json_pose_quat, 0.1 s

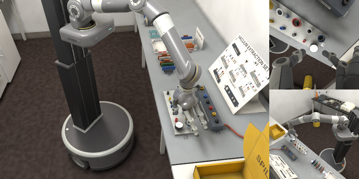R 753 -135 113, -1 0 -100, 92 -38 -1, 55, tips 0 -40 176, 30 125 157, 0 38 178, -30 125 157. Base. Camera 1005 -917 1006, -42 62 -67, 84 54 -3
{"arm": {"position": [0.753, -0.135, 0.113], "rotation": [0.003, -0.831, -0.557, 0.002], "gripper": 0.055, "thumb": [0.000, -0.040, 0.176], "index": [0.030, 0.125, 0.157], "middle": [0.000, 0.038, 0.178], "ring": [-0.030, 0.125, 0.157]}, "base": [0.000, 0.000, 0.000]}

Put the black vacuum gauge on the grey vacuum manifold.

{"arm": {"position": [0.755, -0.135, 0.107], "rotation": [-0.001, -0.830, -0.558, 0.001], "thumb": [0.000, -0.041, 0.176], "index": [0.030, 0.124, 0.156], "middle": [0.000, 0.038, 0.179], "ring": [-0.030, 0.124, 0.156]}}
